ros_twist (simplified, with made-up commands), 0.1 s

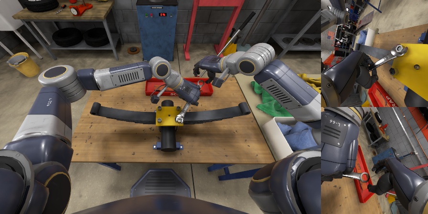R 536 -197 252, 28 -9 -96, 73 66 16, 45, tips 15 17 124, 24 77 126, 7 77 126, -10 41 66, -21 39 60. L 443 -138 184, 33 -26 -91, 55 83 -4, 0, tips 17 -41 106, 19 -51 108, 7 -45 63, -10 -43 56, -22 -41 51. Base. Head 0 56. Camera 105 -2 644, 56 0 -83, 0 -100 0

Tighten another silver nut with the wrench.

right_twist: {linear: {x: -0.047, y: 0.027, z: 0.033}, angular: {x: -0.17, y: -0.09, z: 0.00}}
right_gripper: {position: 0.045}
right_thumb: {thumb_x: 0.000, thumb_y: 0.000, thumb_z: 0.000}
right_index: {index_x: 0.000, index_y: 0.000, index_z: 0.000}
right_middle: {middle_x: 0.000, middle_y: 0.000, middle_z: 0.000}
right_ring: {ring_x: 0.000, ring_y: 0.000, ring_z: 0.000}
right_little: {little_x: 0.000, little_y: 0.000, little_z: 0.000}
left_twist: {linear: {x: 0.000, y: 0.000, z: 0.000}, angular: {x: 0.00, y: 0.00, z: 0.00}}
left_gripper: {position: 0.000}
left_thumb: {thumb_x: 0.000, thumb_y: 0.000, thumb_z: 0.000}
left_index: {index_x: 0.000, index_y: 0.000, index_z: 0.000}
left_middle: {middle_x: 0.000, middle_y: 0.000, middle_z: 0.000}
left_ring: {ring_x: 0.000, ring_y: 0.000, ring_z: 0.000}
left_little: {little_x: 0.000, little_y: 0.000, little_z: 0.000}
cmd_vel: {linear: {x: 0.000, y: 0.000}, angular: {z: 0.00}}
head: {pan: 0.00, tilt: 0.00}
